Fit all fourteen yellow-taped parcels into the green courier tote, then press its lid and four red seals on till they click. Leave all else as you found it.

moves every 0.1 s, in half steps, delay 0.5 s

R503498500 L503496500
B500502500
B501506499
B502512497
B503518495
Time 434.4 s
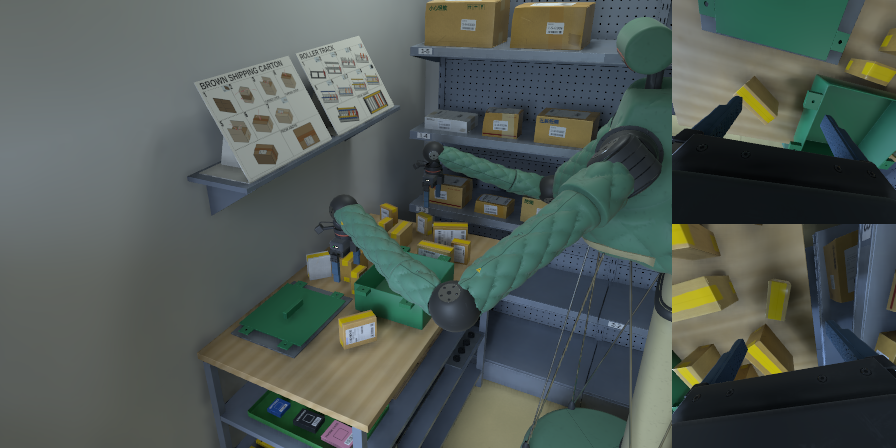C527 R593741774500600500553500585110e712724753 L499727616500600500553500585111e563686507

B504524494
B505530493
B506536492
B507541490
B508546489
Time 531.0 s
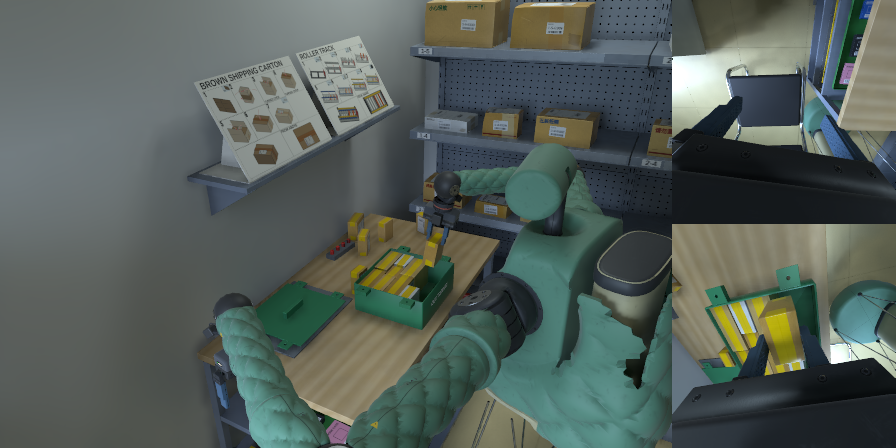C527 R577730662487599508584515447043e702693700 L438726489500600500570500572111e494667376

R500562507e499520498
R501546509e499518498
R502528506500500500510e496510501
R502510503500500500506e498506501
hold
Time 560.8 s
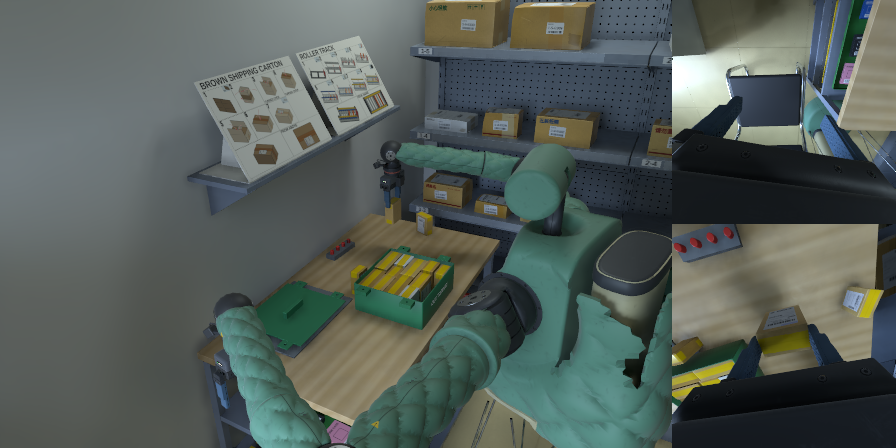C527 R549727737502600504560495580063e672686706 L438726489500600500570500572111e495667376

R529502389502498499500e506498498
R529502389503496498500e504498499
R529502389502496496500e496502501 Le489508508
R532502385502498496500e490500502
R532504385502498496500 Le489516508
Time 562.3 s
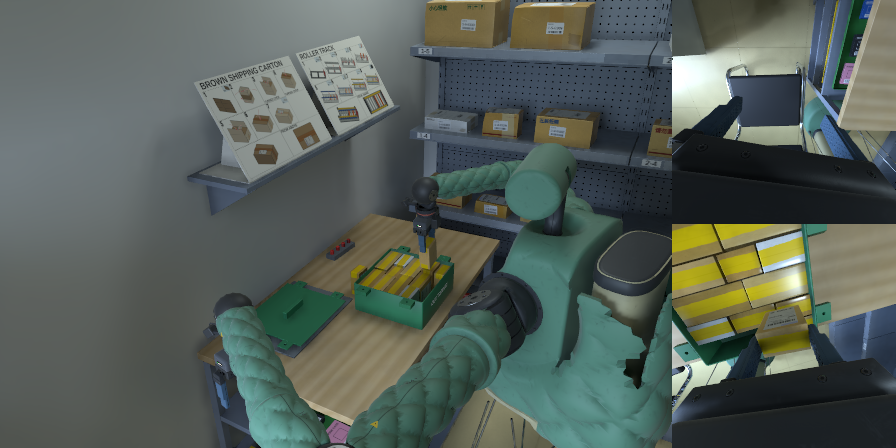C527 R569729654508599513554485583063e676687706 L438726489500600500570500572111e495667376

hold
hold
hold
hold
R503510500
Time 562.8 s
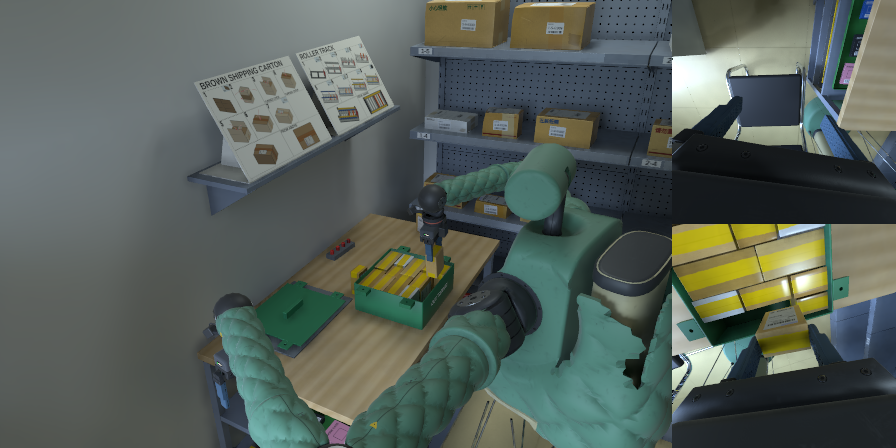C527 R572729642508599514553484583063e670687707 L438726489500600500570500572111e494667376

R501526502
R501550502e493524497
R503568500502500499500e498528501
R504578499
R503578500
R505574504
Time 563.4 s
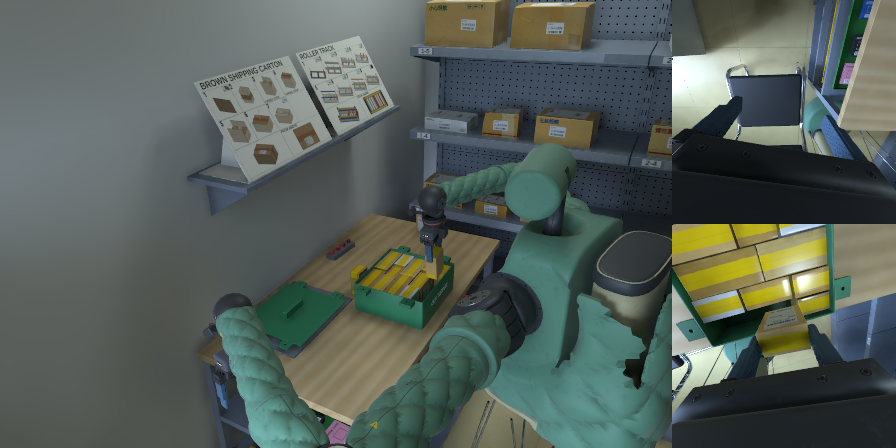C527 R572732642508599514553484583063e670689707 L438726489500600500570500572111e495667376

R506566505
R506546505
R505528504498500501510
R504510502498500501506
R503502500
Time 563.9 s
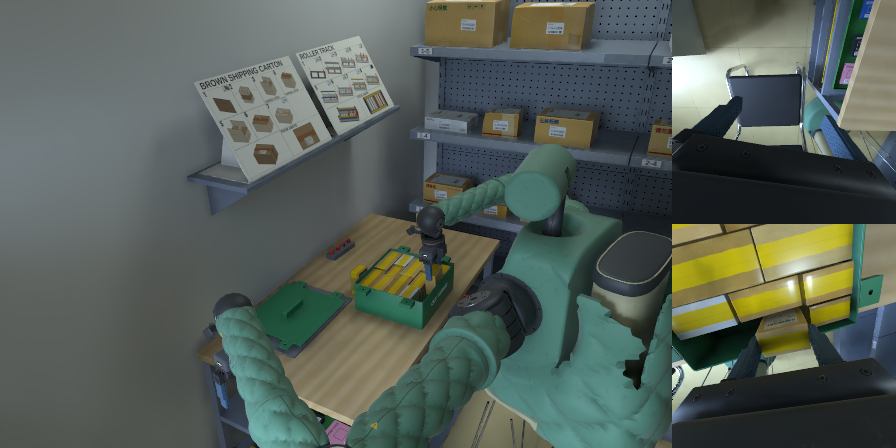C527 R572751642509599514553483583063e671697706 L438726489500600500570500572111e494667376

hold
hold
hold
hold
hold
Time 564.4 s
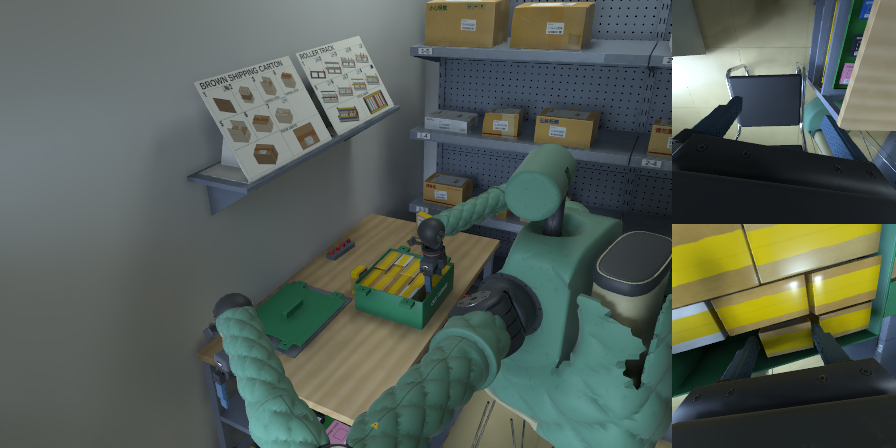C527 R573758643509599514553484583072e673701705 L438726489500600500570500572111e495667376

R503482500
R503462500
R502434503500498500500e493464505
R504420509500496500500
R508424536500492500500
R513448564497486500503
R516472592494480499500
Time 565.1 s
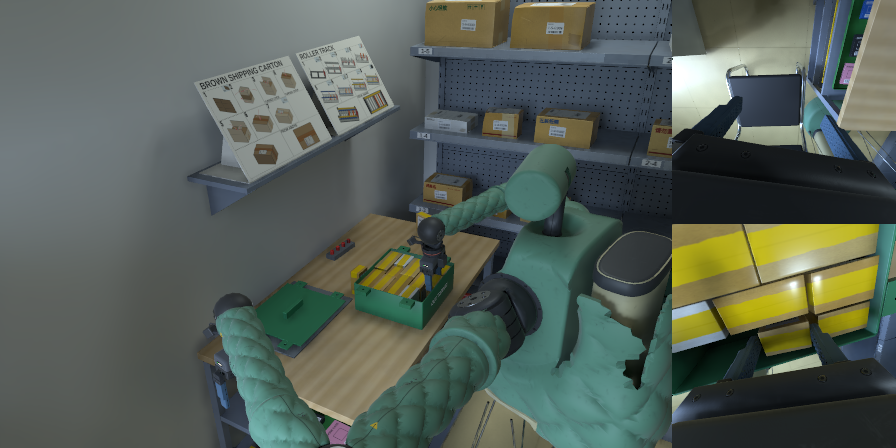C527 R573755643509599514553484583069e673700705 L438726489500600500570500572111e494667376

R518492605494474499505
R520500615496472498500
R518500617496472498500
R517500615494472499500e551490486
R519500614496472501503
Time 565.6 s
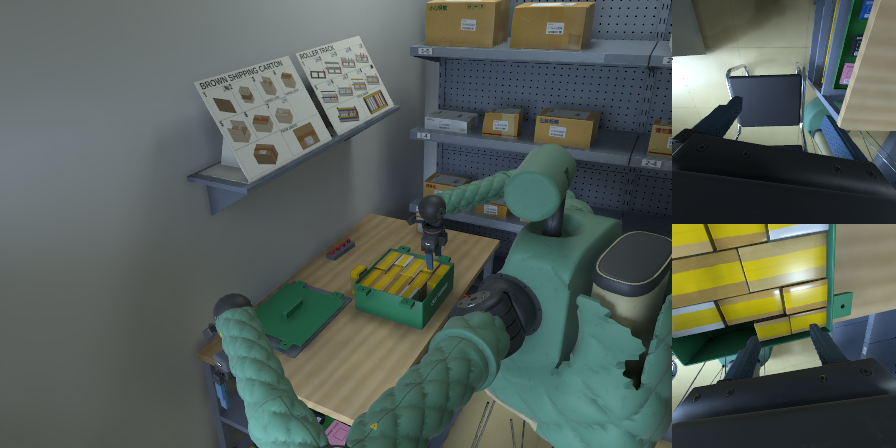C527 R574741654508599513544485588072e683691705 L438726489500600500570500572111e494667376

R520500615497474500500
R520498615497474500500
R516500613496472501500
R519500614496472501503
R518500612497474500500e506494498
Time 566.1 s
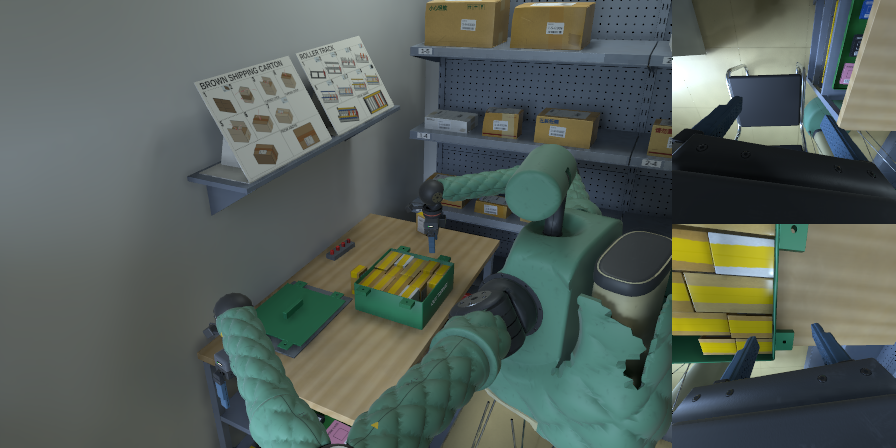C527 R579741684506599509521490597077e700689701 L438726489500600500570500572111e495667376

R518500612498474501500
R517500611497472502500
R519500614497472502504
R518498617498472501500
R518500612498474501500
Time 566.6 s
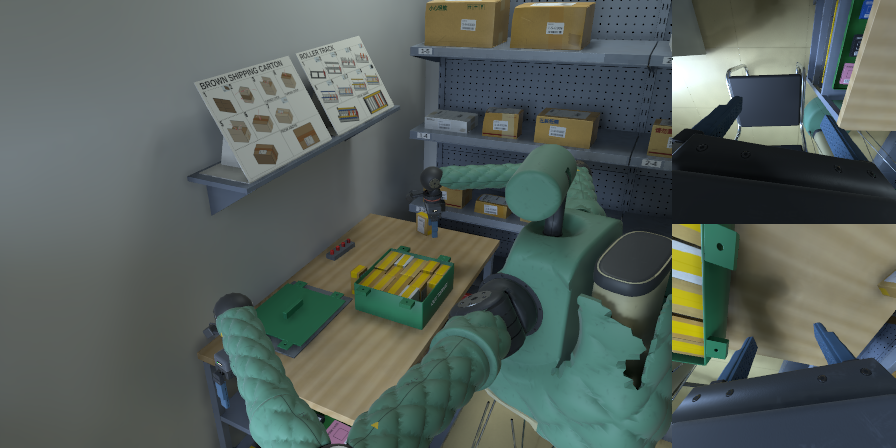C527 R583741714505600506497494600080e707689698 L438726489500600500570500572111e495667376

R518500612498474501500e471498511
R517500611498472501503
R515498612498472501500
R516500613498472501500
R515498609498474501500
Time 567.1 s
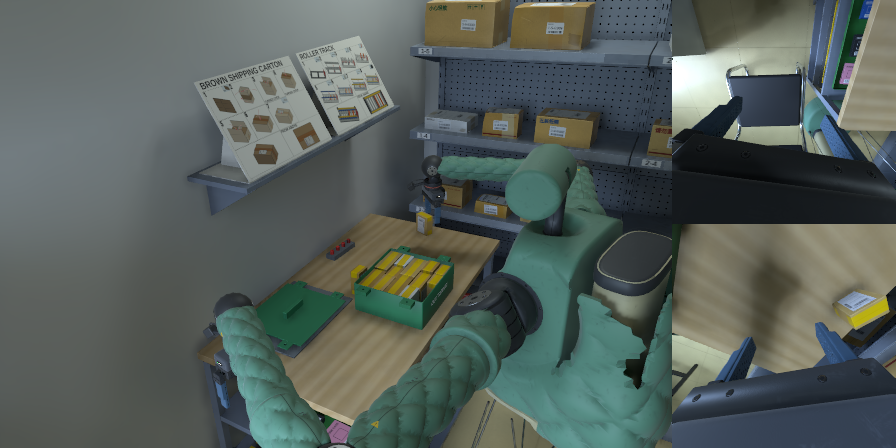C527 R588742743502600503473497596084e706689699 L438726489500600500570500572111e495667376

R513498598498476501500
R510498576498482501500e452496512
R507498549501488502503e459498512
R503494522501494502500e475500506 Le489508508
R501498504
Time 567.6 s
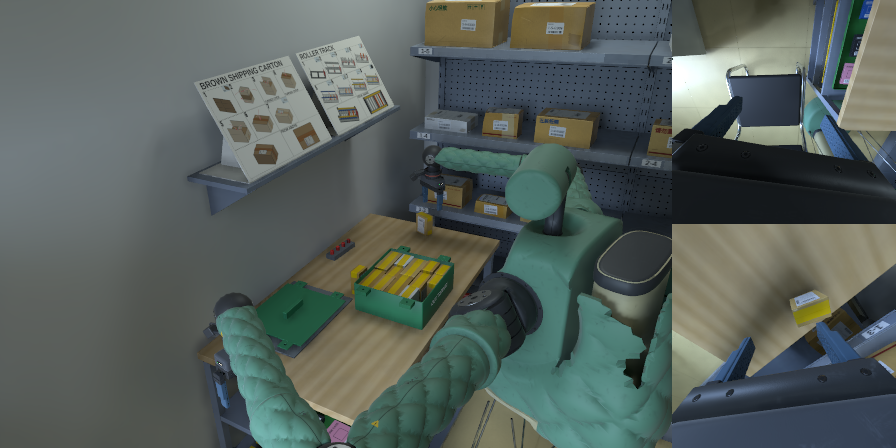C527 R592743772501600501450500587087e697689701 L438726489500600500570500572111e495667376

R502498499502500499500
R499494498
hold
hold
hold
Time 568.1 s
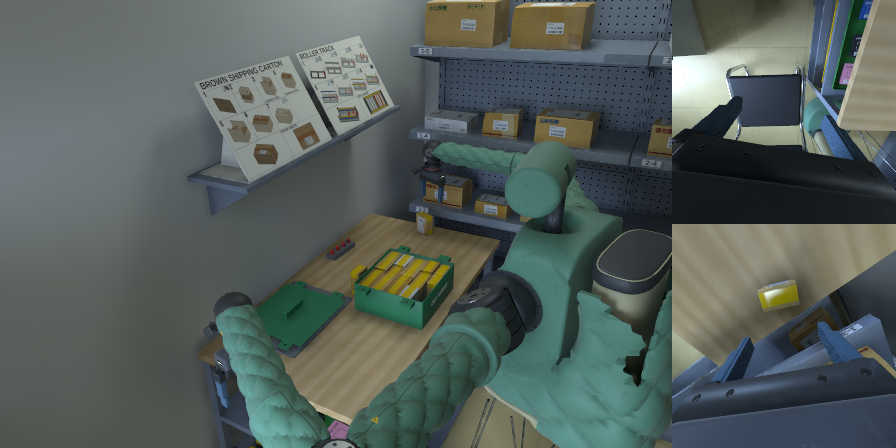C527 R594743784500600499442500581090e691688703 L439726489500600500570500572111e495666376

hold
hold
hold
R500496497
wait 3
R495506493
R486516488
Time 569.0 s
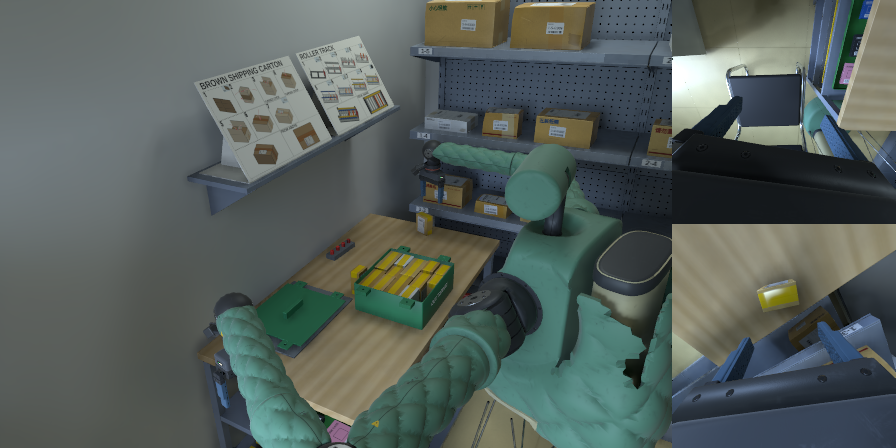C527 R593743784500600500442500581090e691689703 L439726489500600500570500572111e495667376

R473534480
R464548474500502500500
R467562474
R476564480
R489554488
R498534494
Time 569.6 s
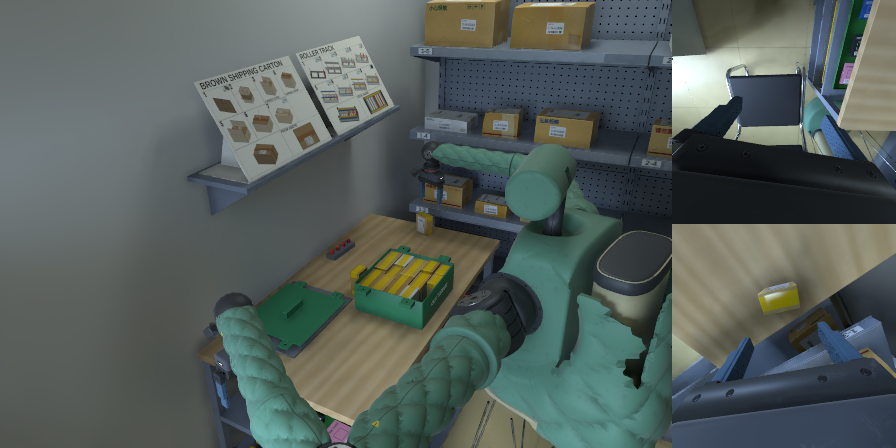C527 R591745782500600500442500582090e690690703 L439726489500600500570500572111e495667376

R500516497
R502502499
hold
R502496499500500500462
hold
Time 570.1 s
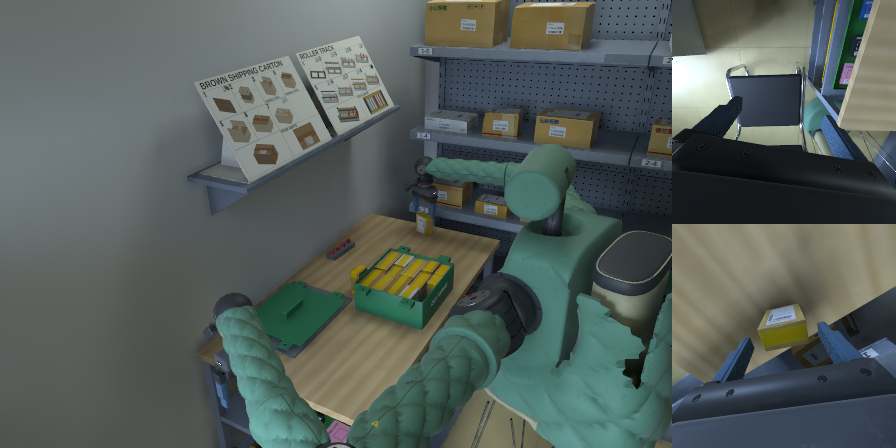C527 R585760778501600500443501582090e687696703 L438726490500600500570500572111e495667376

R502498499
hold
hold
hold
hold
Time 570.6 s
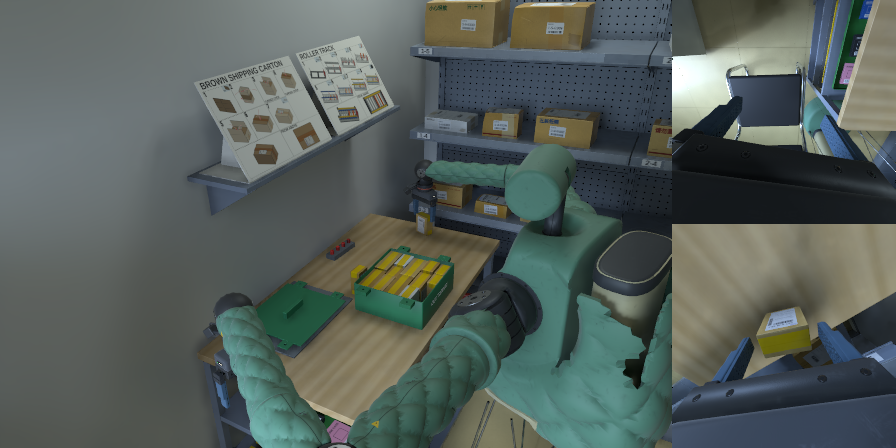C527 R584761777500600500443500582071e687696704 L438726489500600500570500572111e495667376

hold
R502482499e490490502
R502460499
R502426499
R502402499
R500382497
R499382488500502500500e492462503
R496402463498508501500 Le485510510
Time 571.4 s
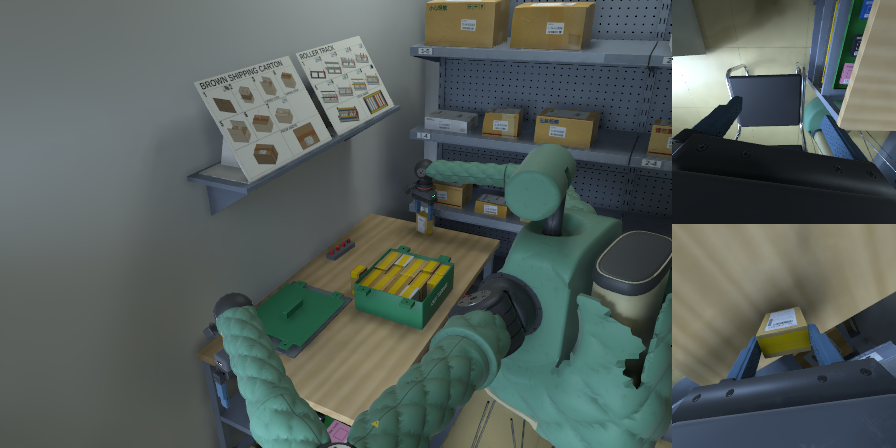C527 R585758777500600500443500582064e687694704 L438726490500600500570500572111e495667376

R492428437498514501500e510482498 Le487506506
R486458407497520502500e521496495
R486490390496524501500
R484498384494524502500
R483500382494524502500
